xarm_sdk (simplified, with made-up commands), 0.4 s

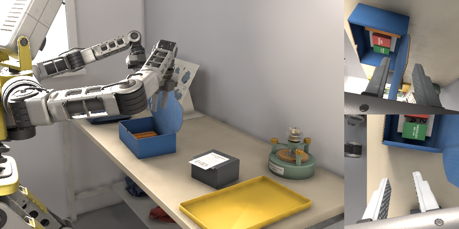R 486 -134 218, -5 23 -97, 93 36 3, 34. L 574 236 222, -2 -56 -83, 100 0 -2, 34. Base. Camera -28 -1355 612, 40 86 -31, 91 -42 0
right.set_servo_cartesian([485.8, -134.4, 217.8, 178.1, -13.6, 111.4])
right.set_gripper_position(262)
left.set_servo_cartesian([574.0, 235.6, 221.7, -178.5, 33.9, 90.9])
left.set_gripper_position(261)
base.move(0.0, 0.0, 0.0)

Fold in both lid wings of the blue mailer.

right.set_servo_cartesian([572.2, -143.0, 227.9, 180.8, -18.4, 90.7])
left.set_servo_cartesian([582.4, 237.3, 221.7, -179.0, 34.1, 90.1])
base.move(0.1, 0.1, 0.0)
